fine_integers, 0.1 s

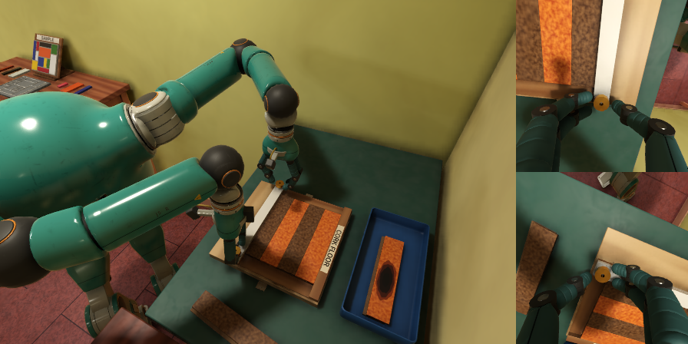R 360 280 42, 0 -1 -100, -84 54 -1, 27, tips 0 -23 146, 12 22 147, -12 22 147. L 233 475 42, 0 -1 -100, -81 -59 1, 27, tips 0 22 145, 12 -21 147, -12 -22 147. Base. Camera 700 172 585, -66 34 -68, 49 87 -5
36031,28050,4167,-14997,27590,-115,2711,0,-2262,14563,1152,2163,14658,-1152,2155,14689,23342,47481,4156,27920,-14178,-1,2659,0,2223,14513,1151,-2129,14654,-1151,-2163,14711,0,0,0

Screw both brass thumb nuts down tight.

36125,28092,4167,-21515,22849,-106,2685,0,-2203,14557,1151,2175,14652,-1151,2166,14683,23381,47395,4156,30667,-6614,-64,2662,0,2186,14511,1152,-2082,14645,-1152,-2259,14704,4,6,-1
